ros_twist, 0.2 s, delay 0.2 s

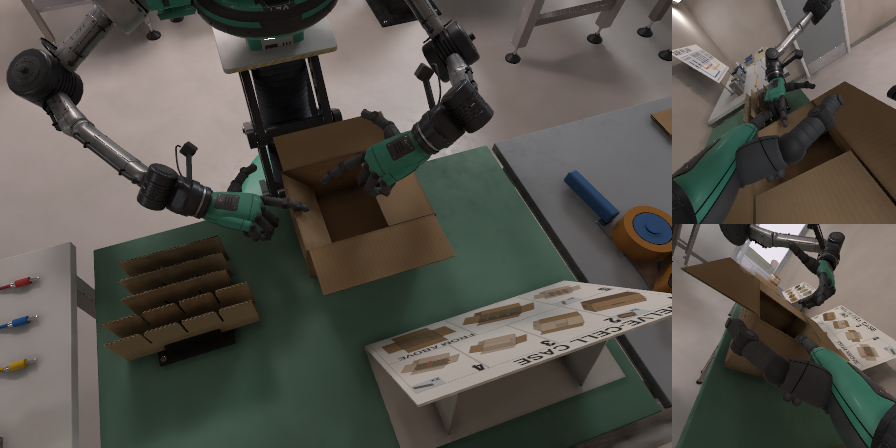R 485 -142 56, 10 31 -95, 32 89 32, 38, tips 115 41 50, 28 143 97, 5 45 116, -11 46 115, -21 38 54. L 509 75 153, -14 -11 -99, -5 99 -10, 38, tips 115 -41 51, 27 -143 97, 5 -44 116, -11 -45 114, -17 -40 55. Base. Camera 965 -134 812, -50 15 -85, 30 95 -1

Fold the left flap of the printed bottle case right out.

right_twist: {linear: {x: 0.000, y: 0.000, z: 0.000}, angular: {x: 0.00, y: 0.00, z: 0.00}}
right_gripper: {position: 0.037}
right_thumb: {thumb_x: 0.000, thumb_y: 0.000, thumb_z: 0.000}
right_index: {index_x: -0.020, index_y: -0.006, index_z: 0.009}
right_middle: {middle_x: 0.000, middle_y: 0.000, middle_z: 0.000}
right_ring: {ring_x: 0.000, ring_y: 0.000, ring_z: 0.000}
right_little: {little_x: 0.000, little_y: 0.000, little_z: 0.000}
left_twist: {linear: {x: 0.004, y: 0.011, z: -0.125}, angular: {x: 0.00, y: 0.00, z: 0.00}}
left_gripper: {position: 0.038}
left_thumb: {thumb_x: 0.000, thumb_y: 0.000, thumb_z: 0.000}
left_index: {index_x: 0.000, index_y: 0.000, index_z: 0.000}
left_middle: {middle_x: 0.000, middle_y: 0.000, middle_z: 0.000}
left_ring: {ring_x: 0.000, ring_y: 0.000, ring_z: 0.000}
left_little: {little_x: 0.000, little_y: 0.000, little_z: 0.000}
cmd_vel: {linear: {x: 0.000, y: 0.000}, angular: {z: 0.00}}
